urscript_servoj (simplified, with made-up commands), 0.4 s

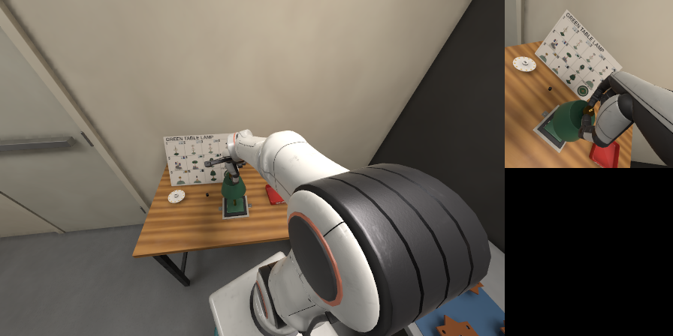R joints 11 -12 131 -8 28 -7, 528 -71 240, -1 -1 -100, 98 -18 -1, 10, tips 25 42 155, 25 84 157, 9 64 89, -15 61 80, -31 59 72. Torso joints 485. Camera 13 116 797, 64 -36 -68, -49 -87 0
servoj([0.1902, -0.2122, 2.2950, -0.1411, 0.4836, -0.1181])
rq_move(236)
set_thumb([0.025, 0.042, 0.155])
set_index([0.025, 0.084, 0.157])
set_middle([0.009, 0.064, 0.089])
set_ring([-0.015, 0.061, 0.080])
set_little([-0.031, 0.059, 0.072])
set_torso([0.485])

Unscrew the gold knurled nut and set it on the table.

servoj([0.2860, -0.1795, 2.2617, 0.3045, 0.5562, -0.8203])
rq_move(255)
set_thumb([0.025, 0.053, 0.151])
set_index([0.027, 0.074, 0.152])
set_middle([0.009, 0.064, 0.090])
